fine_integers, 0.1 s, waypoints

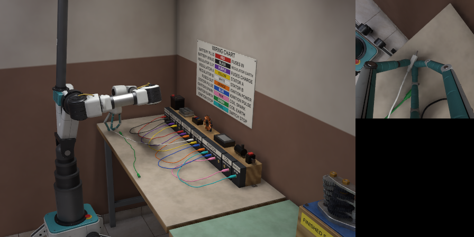R 351 188 25, -9 35 -93, 97 23 0, 4, tips 0 -18 198, 5 1 200, -2 2 198. Base. Camera -429 -2183 997, 44 83 -34, 88 -47 0
35110,18844,2469,-17544,-22263,-3191,415,0,-1793,19766,486,114,19971,-196,158,19841,0,0,0

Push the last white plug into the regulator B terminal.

35875,18023,4966,-18860,-21374,-3450,2390,0,-123,19282,-2105,-1179,18673,1993,-1147,18745,31,-14,2
